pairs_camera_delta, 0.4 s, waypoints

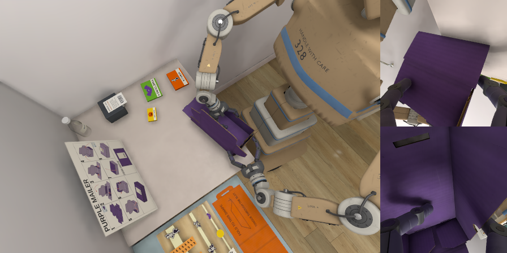R 195 -14 998, 58 52 62, 75 -63 -17, 47, tips 0 -24 143, 0 39 147. L 226 88 901, -23 -75 62, -81 51 30, 106, tips 0 62 146, 0 -61 147. Base. Camera 971, -7 -33 -94

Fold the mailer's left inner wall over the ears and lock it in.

R: position x=-1 y=+2 z=+2 rotation rx=+3.8 ry=+8.1 rz=-0.2 grip=+7 thumb thumb_x=+0 thumb_y=-13 thumb_z=+3 index index_x=+0 index_y=-6 index_z=-1 | L: position x=+1 y=-2 z=+1 rotation rx=+0.1 ry=+0.1 rz=+0.4 grip=-15 thumb thumb_x=+0 thumb_y=-6 thumb_z=+1 index index_x=+0 index_y=+1 index_z=+0 | base forward=+0 left=-1 turn_left=+0.0
